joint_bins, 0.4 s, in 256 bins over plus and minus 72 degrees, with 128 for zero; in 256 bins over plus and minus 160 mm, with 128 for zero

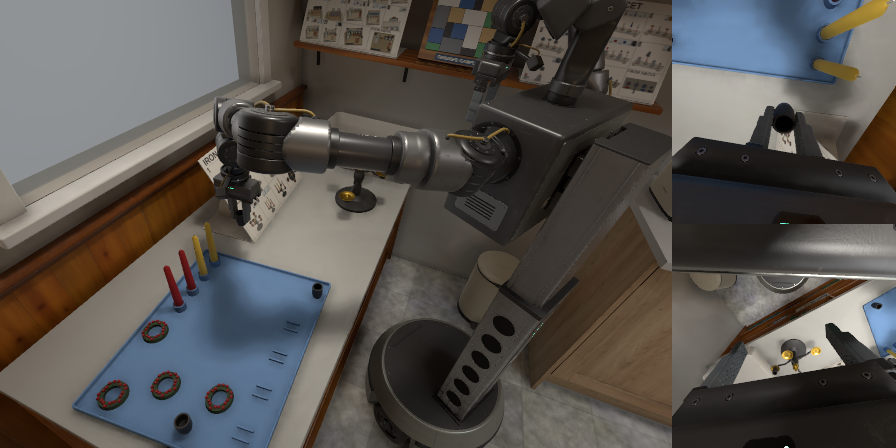R joints 153 3 -84 124 -47 52 -138, 210 15 462, 0 0 -100, -26 97 0, 110. L joints 108 63 -120 83 -77 9 50, 490 563 160, 0 0 -100, 86 51 0, 28. Torso joints 764. Base. Camera -224 837 766, 58 -50 -64, -61 -79 8

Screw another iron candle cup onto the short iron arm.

128 128 128 128 128 128 128 255 129 110 126 135 133 132 153 41 129 128 128 128
